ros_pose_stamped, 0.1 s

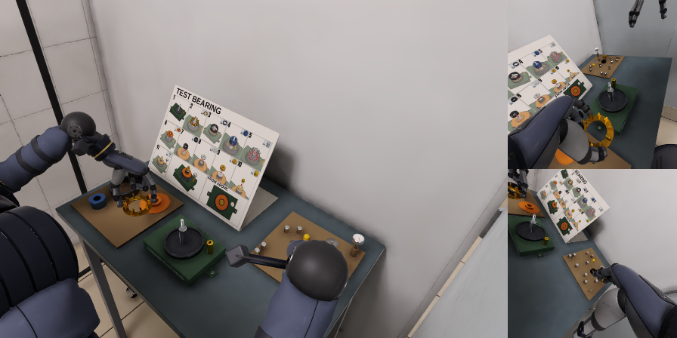R 371 -422 1033, 0 -1 -100, 94 34 0, 96, tips 15 -12 123, 21 106 124, 4 106 125, -13 107 122, -28 104 102. L 427 36 956, -24 -24 -94, -71 71 0, 42, tips 15 -8 125, 15 -87 126, 6 -44 64, -10 -41 58, -21 -40 53. Base. Camera 20 -510 1568, 70 37 -62, 51 -86 6
right_pose: {position: {x: 0.3710, y: -0.4217, z: 1.0334}, orientation: {x: 0.575, y: 0.818, z: -0.003, w: 0.001}}
right_gripper: {position: 0.0960}
right_thumb: {thumb_x: 0.0150, thumb_y: -0.0120, thumb_z: 0.1231}
right_index: {index_x: 0.0211, index_y: 0.1057, index_z: 0.1242}
right_middle: {middle_x: 0.0040, middle_y: 0.1062, middle_z: 0.1253}
right_ring: {ring_x: -0.0125, ring_y: 0.1067, ring_z: 0.1216}
right_little: {little_x: -0.0282, little_y: 0.1044, little_z: 0.1022}
left_pose: {position: {x: 0.4270, y: 0.0356, z: 0.9563}, orientation: {x: 0.378, y: -0.910, z: 0.065, w: 0.159}}
left_gripper: {position: 0.0423}
left_thumb: {thumb_x: 0.0148, thumb_y: -0.0079, thumb_z: 0.1246}
left_index: {index_x: 0.0149, index_y: -0.0867, index_z: 0.1255}
left_middle: {middle_x: 0.0061, middle_y: -0.0437, middle_z: 0.0645}
left_ring: {ring_x: -0.0098, ring_y: -0.0410, ring_z: 0.0578}
left_little: {little_x: -0.0215, little_y: -0.0404, little_z: 0.0525}
base: {forward: 0.0000, left: 0.0000, turn_left: 0.000}

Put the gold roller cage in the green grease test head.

right_pose: {position: {x: 0.3709, y: -0.4220, z: 1.0333}, orientation: {x: 0.575, y: 0.818, z: -0.002, w: 0.001}}
right_thumb: {thumb_x: 0.0149, thumb_y: -0.0119, thumb_z: 0.1231}
left_pose: {position: {x: 0.4335, y: -0.0204, z: 0.9822}, orientation: {x: 0.373, y: -0.911, z: 0.070, w: 0.162}}
left_gripper: {position: 0.0278}
left_thumb: {thumb_x: 0.0153, thumb_y: -0.0217, thumb_z: 0.1237}
left_index: {index_x: 0.0158, index_y: -0.0728, index_z: 0.1252}
left_middle: {middle_x: 0.0061, middle_y: -0.0447, middle_z: 0.0625}
left_ring: {ring_x: -0.0098, ring_y: -0.0420, ring_z: 0.0558}
left_little: {little_x: -0.0215, little_y: -0.0414, little_z: 0.0515}
base: {forward: 0.0001, left: 0.0000, turn_left: 0.000}
